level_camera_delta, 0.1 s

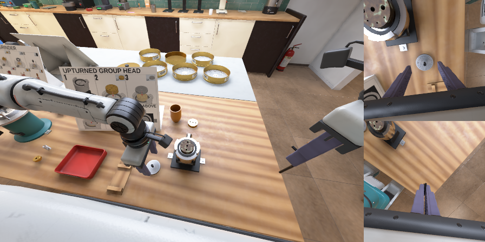R 266 271 113, 0 100 0, 94 -1 35, 4. L -119 451 177, 0 100 0, -16 0 -99, 74. Base. Head 10 50. Camera 514, 0 77 64, 100 0 0

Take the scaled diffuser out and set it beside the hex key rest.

R500500500500500500496 L502446500500500500494 B500500500 E500499
